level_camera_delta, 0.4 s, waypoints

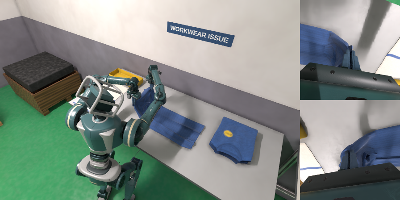R 16 938 1241, -6 100 4, 81 8 -58, 3. L -127 936 1043, -5 100 4, -82 -6 57, 4. Base. Camera 1923, 0 66 75, 100 0 0

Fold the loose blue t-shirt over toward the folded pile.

R523475485501500501497 L522474483500500501496 B500500500
